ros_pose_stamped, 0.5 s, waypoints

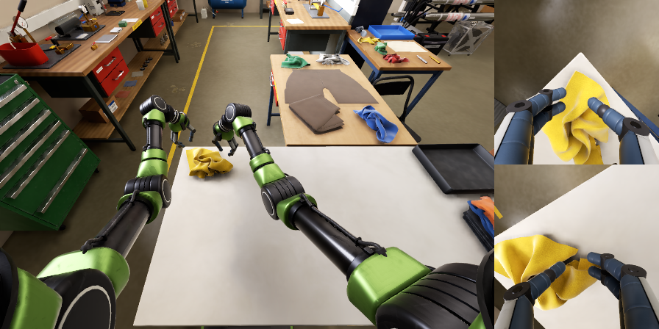R 705 101 92, -1 1 -100, -38 -93 0, 32, tips 0 -25 145, 12 24 147, -12 24 147. L 762 298 92, 0 0 -100, 67 -74 0, 31, tips 0 25 145, 12 -23 146, -12 -23 146. Base. Head 0 52. Camera 111 2 742, 62 0 -79, 0 -100 0
right_pose: {position: {x: 0.7054, y: 0.1009, z: 0.0917}, orientation: {x: -0.981, y: 0.192, z: 0.003, w: 0.002}}
right_gripper: {position: 0.0319}
right_thumb: {thumb_x: 0.0000, thumb_y: -0.0251, thumb_z: 0.1453}
right_index: {index_x: 0.0115, index_y: 0.0236, index_z: 0.1466}
right_middle: {middle_x: -0.0115, middle_y: 0.0240, middle_z: 0.1466}
left_pose: {position: {x: 0.7619, y: 0.2978, z: 0.0917}, orientation: {x: 0.933, y: 0.360, z: -0.001, w: 0.001}}
left_gripper: {position: 0.0310}
left_thumb: {thumb_x: 0.0000, thumb_y: 0.0249, thumb_z: 0.1451}
left_index: {index_x: 0.0115, index_y: -0.0232, index_z: 0.1462}
left_middle: {middle_x: -0.0115, middle_y: -0.0234, middle_z: 0.1462}
base: {forward: 0.0000, left: 0.0000, turn_left: 0.000}
head: {pan: 0.001, tilt: 0.902}

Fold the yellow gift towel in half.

right_pose: {position: {x: 0.7126, y: 0.1135, z: 0.0221}, orientation: {x: -0.999, y: 0.027, z: 0.002, w: 0.019}}
right_gripper: {position: 0.0324}
right_thumb: {thumb_x: 0.0000, thumb_y: -0.0254, thumb_z: 0.1453}
right_index: {index_x: 0.0115, index_y: 0.0239, index_z: 0.1469}
right_middle: {middle_x: -0.0115, middle_y: 0.0243, middle_z: 0.1470}
left_pose: {position: {x: 0.7698, y: 0.3065, z: 0.0222}, orientation: {x: 0.951, y: 0.309, z: -0.001, w: -0.001}}
left_gripper: {position: 0.0316}
left_thumb: {thumb_x: 0.0000, thumb_y: 0.0251, thumb_z: 0.1452}
left_index: {index_x: 0.0115, index_y: -0.0236, index_z: 0.1463}
left_middle: {middle_x: -0.0115, middle_y: -0.0238, middle_z: 0.1462}
base: {forward: 0.0001, left: 0.0000, turn_left: 0.000}
head: {pan: 0.000, tilt: 0.903}
